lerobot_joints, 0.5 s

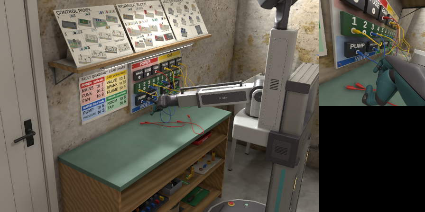R joints -14 76 102 -59 -56 119, 749 29 113, 53 -3 -85, 29 -93 22, 20, tips 16 21 105, 17 75 105, 6 36 86, -9 31 79, -18 32 70. Torso joints 688. Base. Camera -420 1893 1027, 48 -80 -37, -85 -52 2
{"j1.pos": -13.6, "j2.pos": 76.5, "j3.pos": 102.0, "j4.pos": -58.8, "j5.pos": -56.3, "j6.pos": 119.2, "grip.pos": 21, "thumb_x.pos": 16.3, "thumb_y.pos": 20.5, "thumb_z.pos": 105.2, "index_x.pos": 16.6, "index_y.pos": 75.0, "index_z.pos": 105.0, "middle_x.pos": 6.3, "middle_y.pos": 36.1, "middle_z.pos": 86.3, "ring_x.pos": -8.9, "ring_y.pos": 31.5, "ring_z.pos": 78.5, "little_x.pos": -18.2, "little_y.pos": 31.8, "little_z.pos": 70.3, "t1.pos": 687.6, "forward.pos": 0.0, "left.pos": 0.0, "turn_left.pos": 0.0}

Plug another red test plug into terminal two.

{"j1.pos": -7.6, "j2.pos": 73.2, "j3.pos": 152.0, "j4.pos": -42.3, "j5.pos": -44.2, "j6.pos": 109.2, "grip.pos": 22, "thumb_x.pos": 16.2, "thumb_y.pos": 20.5, "thumb_z.pos": 105.1, "index_x.pos": 16.5, "index_y.pos": 74.8, "index_z.pos": 104.9, "middle_x.pos": 6.3, "middle_y.pos": 36.0, "middle_z.pos": 85.8, "ring_x.pos": -8.7, "ring_y.pos": 30.5, "ring_z.pos": 77.2, "little_x.pos": -18.3, "little_y.pos": 31.9, "little_z.pos": 70.1, "t1.pos": 687.7, "forward.pos": -0.1, "left.pos": -0.2, "turn_left.pos": 0.0}
